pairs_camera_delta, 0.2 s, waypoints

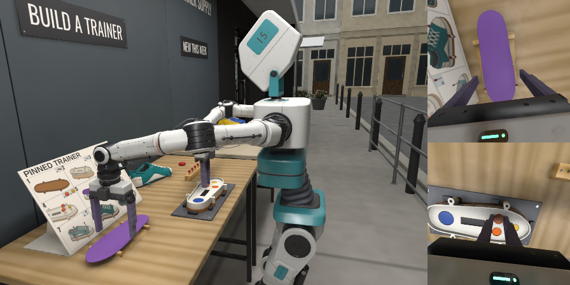R -36 186 1300, 3 97 22, 31 -22 92, 28. L -318 285 925, 3 97 23, 95 5 -31, 120. Base. Camera 526, -3 -97 -23

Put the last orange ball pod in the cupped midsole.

R: position x=+0 y=+0 z=+0 rotation rx=+0.0 ry=+0.0 rz=+0.0 grip=+15 | L: position x=+0 y=+0 z=+0 | base forward=+0 left=+0 turn_left=+0.0
